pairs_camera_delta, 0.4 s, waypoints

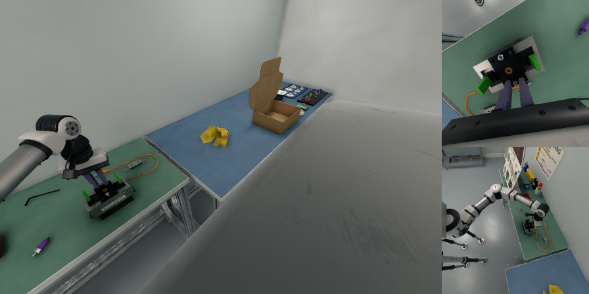R -414 122 567, 0 77 64, -83 36 -43, 16. Base. Camera 542, 0 -77 -64

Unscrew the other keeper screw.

position x=+0 y=+0 z=+0 rotation rx=+0.0 ry=+10.0 rz=+8.3 grip=-16 | base forward=+0 left=+0 turn_left=+0.0
